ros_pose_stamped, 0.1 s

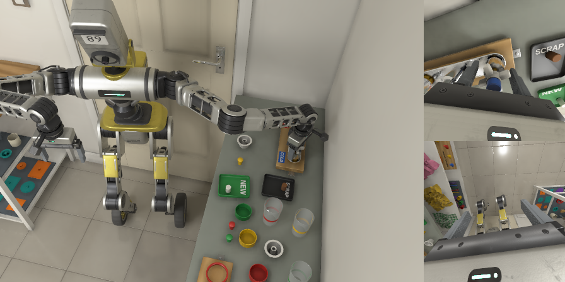R 388 -111 258, 0 0 -100, 0 -100 0, 110. L 169 694 68, 0 0 -100, 78 -63 0, 66. Camera 1116 371 1190, -66 -1 -75, -3 100 2
right_pose: {position: {x: 0.3884, y: -0.1107, z: 0.2580}, orientation: {x: 1.000, y: -0.001, z: -0.001, w: 0.000}}
right_gripper: {position: 0.1100}
left_pose: {position: {x: 0.1695, y: 0.6940, z: 0.0684}, orientation: {x: -0.903, y: -0.429, z: 0.001, w: 0.001}}
left_gripper: {position: 0.0659}

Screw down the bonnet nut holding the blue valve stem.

right_pose: {position: {x: 0.3884, y: -0.1107, z: 0.2581}, orientation: {x: 1.000, y: -0.001, z: -0.001, w: 0.000}}
left_pose: {position: {x: 0.1694, y: 0.6941, z: 0.0682}, orientation: {x: -0.903, y: -0.430, z: 0.001, w: 0.001}}
